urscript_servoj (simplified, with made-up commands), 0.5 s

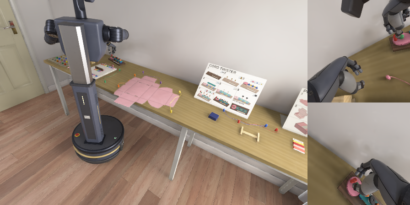R joints 78 3 -102 60 48 -75 98, 665 -18 76, 0 0 -100, 88 -48 0, 23, tips 15 28 125, 24 66 126, 7 65 125, -10 40 66, -21 39 59. L joints 55 40 -62 86 47 -59 29, 640 199 93, 0 0 -100, -97 26 0, 22, tips 15 -28 124, 24 -65 125, 7 -65 125, -10 -40 66, -22 -39 60. Torso joints 731. Base. Camera -1143 -526 723, 81 -2 -59, 3 -100 8
right: servoj([1.3681, 0.0536, -1.7786, 1.0401, 0.8306, -1.3123, 1.7113])
right: rq_move(194)
right: set_thumb([0.015, 0.028, 0.125])
right: set_index([0.024, 0.066, 0.126])
right: set_middle([0.007, 0.065, 0.125])
right: set_ring([-0.010, 0.040, 0.066])
right: set_little([-0.021, 0.039, 0.059])
left: servoj([0.9635, 0.6953, -1.0836, 1.5039, 0.8187, -1.0244, 0.5023])
left: rq_move(195)
left: set_thumb([0.015, -0.028, 0.124])
left: set_index([0.024, -0.065, 0.125])
left: set_middle([0.007, -0.065, 0.125])
left: set_ring([-0.010, -0.040, 0.066])
left: set_little([-0.022, -0.039, 0.060])
set_torso([0.731])
set_base([0.000, 0.000, 0.0000])

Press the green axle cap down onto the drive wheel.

right: servoj([1.3719, 0.0160, -1.7735, 0.9980, 0.8663, -1.4350, 1.8543])
right: rq_move(193)
right: set_thumb([0.016, 0.028, 0.125])
right: set_middle([0.007, 0.066, 0.126])
left: servoj([0.9643, 0.6965, -1.0829, 1.5048, 0.8203, -1.0251, 0.5017])
left: set_ring([-0.010, -0.040, 0.065])
left: set_little([-0.021, -0.039, 0.060])
set_torso([0.730])
set_base([0.000, 0.000, -0.0002])
